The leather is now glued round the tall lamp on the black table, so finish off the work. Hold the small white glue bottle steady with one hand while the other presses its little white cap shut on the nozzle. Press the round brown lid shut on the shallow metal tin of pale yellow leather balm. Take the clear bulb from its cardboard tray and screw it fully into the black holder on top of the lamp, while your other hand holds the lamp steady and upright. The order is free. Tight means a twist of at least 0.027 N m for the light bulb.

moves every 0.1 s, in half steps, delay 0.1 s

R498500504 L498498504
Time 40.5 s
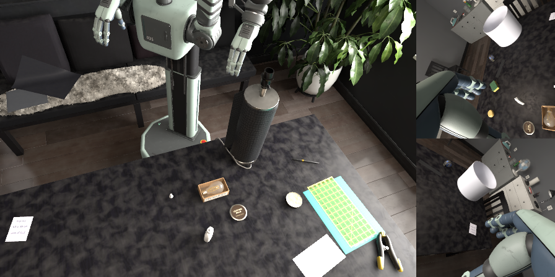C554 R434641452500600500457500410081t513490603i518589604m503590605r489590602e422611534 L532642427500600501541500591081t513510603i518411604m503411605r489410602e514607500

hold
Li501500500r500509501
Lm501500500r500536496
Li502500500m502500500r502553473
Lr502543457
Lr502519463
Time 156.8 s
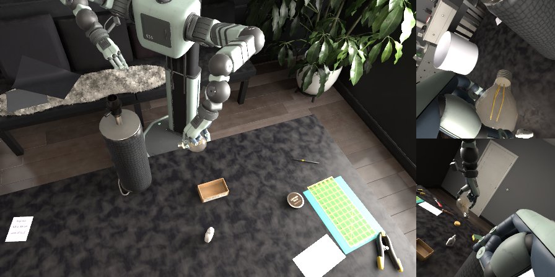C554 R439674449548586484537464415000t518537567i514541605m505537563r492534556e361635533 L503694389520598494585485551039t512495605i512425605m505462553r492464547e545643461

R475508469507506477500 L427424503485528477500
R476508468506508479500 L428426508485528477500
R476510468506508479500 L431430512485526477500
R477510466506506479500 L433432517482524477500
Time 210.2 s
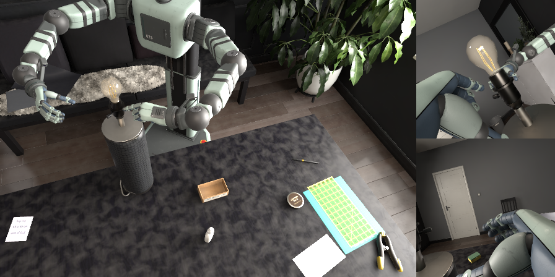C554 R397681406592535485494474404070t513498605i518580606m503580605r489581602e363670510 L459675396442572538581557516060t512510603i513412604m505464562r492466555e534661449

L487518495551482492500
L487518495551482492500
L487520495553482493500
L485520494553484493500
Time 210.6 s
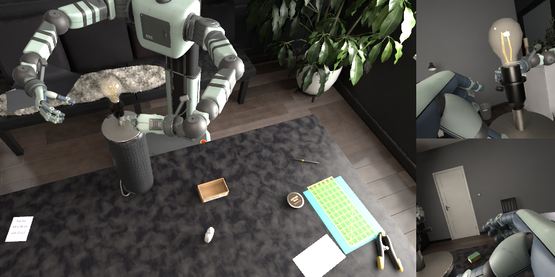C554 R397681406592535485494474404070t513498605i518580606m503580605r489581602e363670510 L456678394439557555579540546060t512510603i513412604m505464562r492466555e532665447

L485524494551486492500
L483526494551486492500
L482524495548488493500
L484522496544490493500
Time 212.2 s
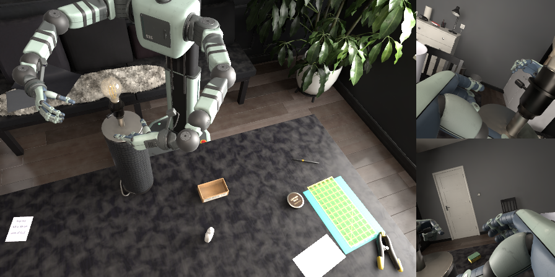C554 R397681406593535485494474404070t513498605i518580606m503580605r489581602e363670510 L450686392435526571573500568060t512510603i513412604m505464562r492466555e526672445

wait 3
Lm500500501
Li502499500m499499510
Li505499500m499489528
Li506499500m499465539
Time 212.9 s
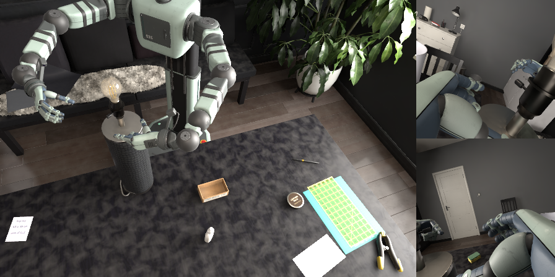C554 R397681406593535485494474404070t513498605i518580606m503580605r489581602e363670510 L451686392435526571573500568061t512510603i515411604m504463575r492466555e526672445

Lm501453530
Lm501458513
hold
hold
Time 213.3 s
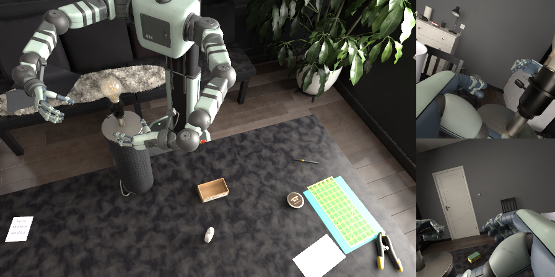C554 R397681406593535485494474404070t513498605i518580606m503580605r489581602e363670510 L451686392435526571573500568081t512510603i519412605m505413605r492466555e526672445

hold
hold
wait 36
L486506522500498500500t500495501i501501500m500501500
L473512540t500491501i501505500m500505500
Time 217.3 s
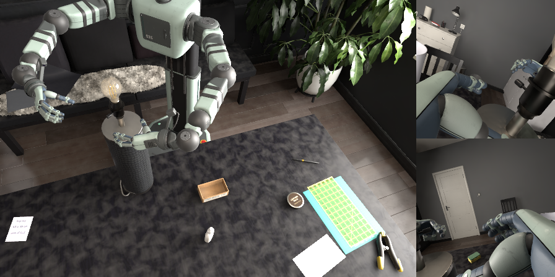C554 R397681406593535485494474404070t513498605i518580606m503580605r489581602e363670510 L449686393434526571573500568081t512509604i519413605m505411605r492466555e528672445

L462512552t500489501i500507500m500508500
L458510555t500489500i500508499m500510500
L463506546t500489500i500506499m500511500
L471502535t500490500i500506499m500511500
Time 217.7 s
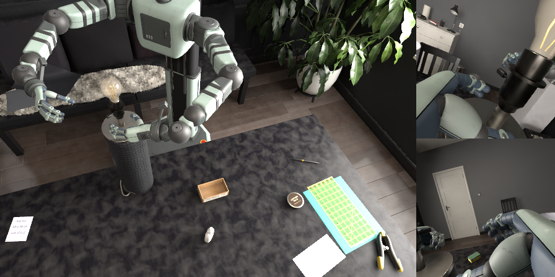C554 R397681406592535485494474404070t513498605i518580606m503580605r489581602e363670510 L442689403434526571573499568059t512495604i520424605m505422605r492466555e534674447

L484498519t500495500i500508500m500511500
Lt500496500i500505500m500505500
L500500504i500505500m500504500
Lt500495500i500502500
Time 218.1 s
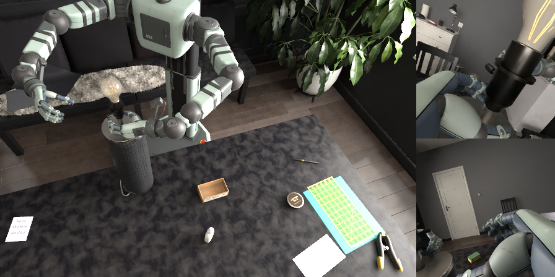C554 R397681406593535485494474404070t513498605i518580606m503580605r489581602e363670510 L439689405434526570573500568046t512489605i520430605m505431605r492466555e534674447

Lt501500500i500501500m500501500
Lt500498500i500503500m500504500
Lt500496500i500505500m500505500
Li500505500m500505500
Lt500496500i500505500m500505500
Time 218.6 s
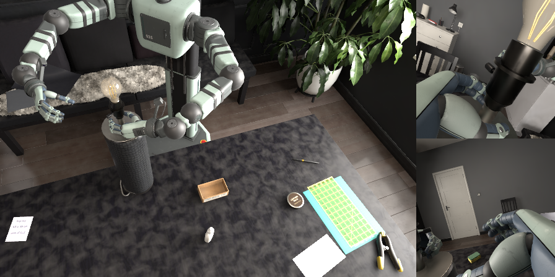C554 R397681406593535485494474404070t513498605i518580606m503580605r489581602e363670510 L440689405434526570573500568036t513485605i520435605m505437605r492466555e534674447

Lt500496500i500505500m500505500
Lt500496500i500505500m500505500
Lt500496500i500505500m500505500
Lt500496500i500505500m500505500
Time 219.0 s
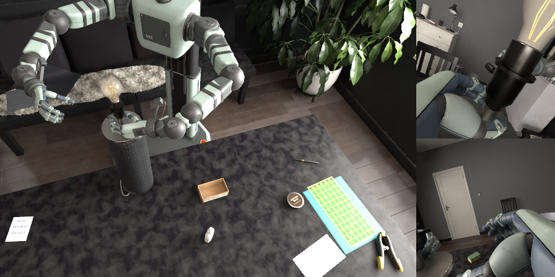C554 R397681406593535485494474404070t513498605i518580606m503580605r489581602e363670510 L440689405434526570573500568026t513480605i520442605m505443605r492466555e534674447

Lt500495500i500505500m500505500
Lt500495500i500505500m500505500
Lt500495500i500505500m500505500
Lt500499500i500505500m501500500
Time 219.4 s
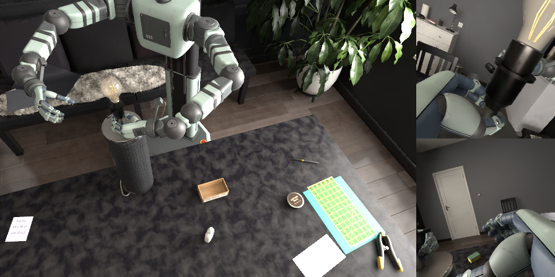C554 R397681406593535485494474404070t513498605i518580606m503580605r489581602e363670510 L440689405434526570573500568016t513476605i520447605m505448605r492466555e534674447

Li500506500
Lt500500499i500506499m500499499
Lt502480493i499509496m499511496r500500499
Lt504464482i497516492m498519491r500500497
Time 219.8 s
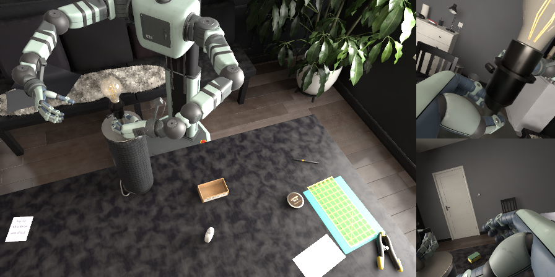C554 R397681406593535485494474404070t513498605i518580606m503580605r489581602e363670510 L439689405434526570573500568013t513475605i520452606m506448605r492466555e534674447

Lt504464481i496516492
L505496498499498502500t505466480i496516492m497516491r500500498
L503494499t504473482i496516491m497511493r500500498
R503500504 Lt505470478i496519488m497513491r500500498
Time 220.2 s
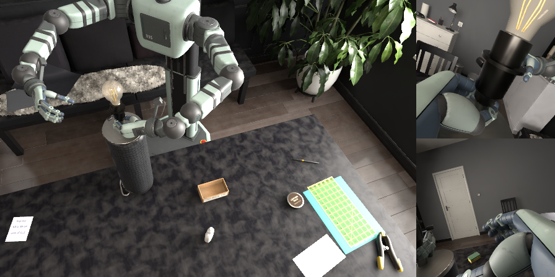C554 R397681406593535485494474404070t513498605i518580606m503580605r489581602e363670510 L439689405434526571573499568000t514462601i519457603m506458601r492466552e534675447

Lr500500498
Lt506468477i496521488m498514491r500500498
Lr500500498
Lt506467474i495523486m499514490r500499498
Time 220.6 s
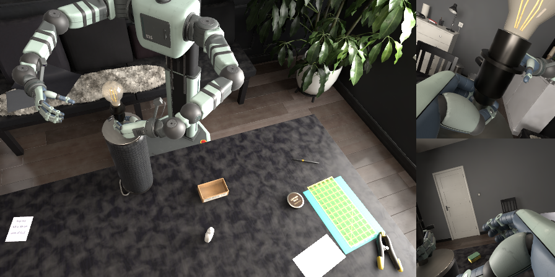C554 R397681406593535485494474404070t513498605i518580606m503580605r489581602e363670510 L439690405434525571573499569000t514461600i519457603m505461600r492466549e534675447

L503494504t507465471i495525484m498515488
L501494507t507464471i494525484m499516488
L499490511r499499499e496508498
L496486512e497502496
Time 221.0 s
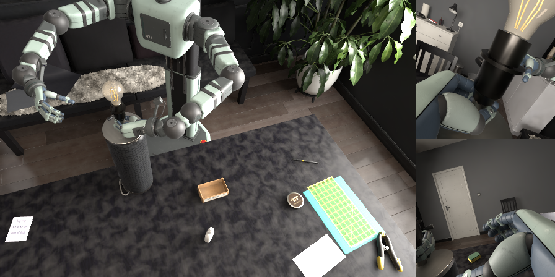C554 R397682406593535485494474404070t513498605i518580606m503580605r489581602e363670510 L439690406434525571573499569000t513461600i519457603m504462600r492465548e535675447

L496482512e496498498
L498476513r500499499
L501470512m499516488
L502464510t509463467i495522486m499515489
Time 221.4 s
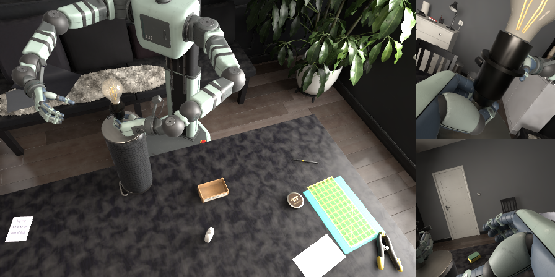C554 R397682406593535485494474404070t513498605i518580606m503580605r489581602e362670510 L438689407434525571573498569000t513460600i519458603m504462600r491464547e536676448

L500462509
L500464509493500501500
L501470507i495523485
hold
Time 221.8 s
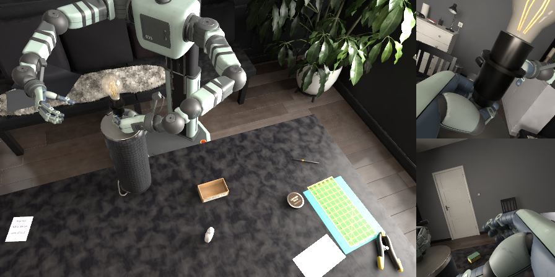C554 R397682406592535485494474404070t513498605i518580606m503580605r489581602e362670511 L438685408434525571573499569000t513460600i519458603m504462600r491464546e536674448

L502486505494500499500
hold
hold
hold
